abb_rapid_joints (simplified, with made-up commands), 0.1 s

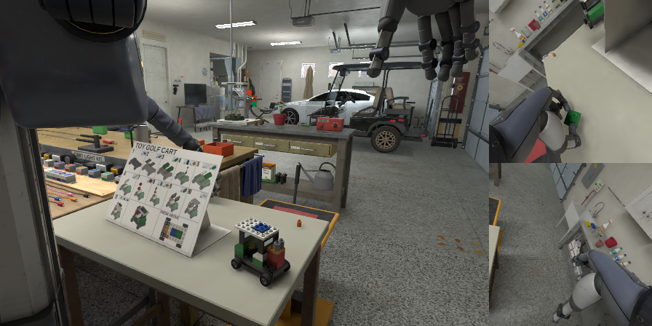R joints -2 116 12 130 86 -54 53, 442 -315 485, 0 0 -100, 100 0 0, 96, tips 15 -12 123, 21 106 124, 4 106 125, -13 107 122, -28 104 102. L joints 21 64 -59 58 138 -45 -104, 400 482 28, -1 -2 -100, -58 82 -1, 16, tips 17 -25 107, 18 -67 108, 6 -45 63, -10 -43 56, -22 -41 51. Torso joints 929. Base. Camera 83 -595 458, 39 89 -25, 92 -40 1
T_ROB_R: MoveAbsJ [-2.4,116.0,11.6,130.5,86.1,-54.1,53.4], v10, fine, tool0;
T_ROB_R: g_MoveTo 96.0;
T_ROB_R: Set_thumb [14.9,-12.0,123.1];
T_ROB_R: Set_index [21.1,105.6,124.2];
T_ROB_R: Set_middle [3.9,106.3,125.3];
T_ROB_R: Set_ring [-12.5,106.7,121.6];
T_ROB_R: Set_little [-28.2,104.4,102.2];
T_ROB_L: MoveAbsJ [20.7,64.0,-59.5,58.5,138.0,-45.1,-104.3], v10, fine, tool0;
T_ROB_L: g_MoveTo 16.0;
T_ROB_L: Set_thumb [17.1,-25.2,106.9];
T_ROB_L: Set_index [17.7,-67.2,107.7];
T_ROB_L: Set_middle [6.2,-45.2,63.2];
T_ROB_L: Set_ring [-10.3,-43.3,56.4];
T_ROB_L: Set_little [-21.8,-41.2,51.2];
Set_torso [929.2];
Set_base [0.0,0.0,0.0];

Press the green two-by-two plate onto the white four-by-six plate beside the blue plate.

T_ROB_R: MoveAbsJ [-2.4,115.9,11.6,130.4,86.1,-54.1,53.4], v10, fine, tool0;
T_ROB_L: MoveAbsJ [24.7,66.3,-62.6,71.1,129.4,-44.6,-95.8], v600, fine, tool0;
T_ROB_L: g_MoveTo 1.0;
T_ROB_L: Set_thumb [17.9,-35.1,102.9];
T_ROB_L: Set_index [19.2,-57.2,103.6];
T_ROB_L: Set_middle [6.2,-45.4,63.2];
T_ROB_L: Set_ring [-10.7,-42.8,56.9];
T_ROB_L: Set_little [-21.4,-41.2,51.2];
Set_base [-0.2,0.0,0.0];
